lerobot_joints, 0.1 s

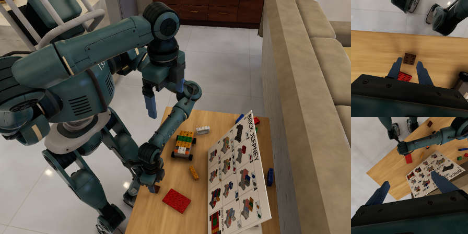R joints 136 6 -105 72 -44 97 -117, 416 15 505, 0 0 -100, 0 100 0, 110. L joints 60 15 -95 101 59 -83 102, 338 -5 35, 0 0 -100, -23 97 0, 40. Torso joints 386. Base. Camera 723 -373 929, -42 58 -70, 83 56 -3
{"right_j1.pos": 136.3, "right_j2.pos": 5.9, "right_j3.pos": -104.8, "right_j4.pos": 71.9, "right_j5.pos": -43.9, "right_j6.pos": 97.1, "right_j7.pos": -117.3, "right_grip.pos": 100, "left_j1.pos": 60.2, "left_j2.pos": 15.2, "left_j3.pos": -95.3, "left_j4.pos": 100.6, "left_j5.pos": 58.9, "left_j6.pos": -83.3, "left_j7.pos": 102.2, "left_grip.pos": 36, "t1.pos": 386.1, "forward.pos": 0.0, "left.pos": 0.0, "turn_left.pos": 0.0}

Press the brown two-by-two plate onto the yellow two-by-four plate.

{"right_j1.pos": 136.3, "right_j2.pos": 5.9, "right_j3.pos": -104.8, "right_j4.pos": 71.9, "right_j5.pos": -43.9, "right_j6.pos": 97.1, "right_j7.pos": -117.3, "right_grip.pos": 100, "left_j1.pos": 60.0, "left_j2.pos": 15.4, "left_j3.pos": -95.3, "left_j4.pos": 100.6, "left_j5.pos": 58.6, "left_j6.pos": -83.0, "left_j7.pos": 102.1, "left_grip.pos": 36, "t1.pos": 386.2, "forward.pos": 0.1, "left.pos": 0.0, "turn_left.pos": 0.0}
